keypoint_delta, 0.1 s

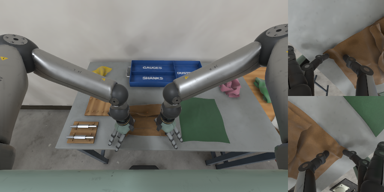R 102 644 235, 0 100 1, 68 1 -73, 35, tips 0 -27 145, 23 102 129, 0 25 147, -23 103 129. L -89 647 228, 1 100 1, 60 -1 80, 35, tips 0 27 145, 23 -102 129, 0 -26 147, -23 -102 129. Base. Head 0 54. Camera 669, 0 81 58, 100 0 0

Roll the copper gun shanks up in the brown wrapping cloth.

R500502500t500500500i500500500m500500500r500500499 L499501500t500500500i500500500m500500500r500500500 B500500500 E499500
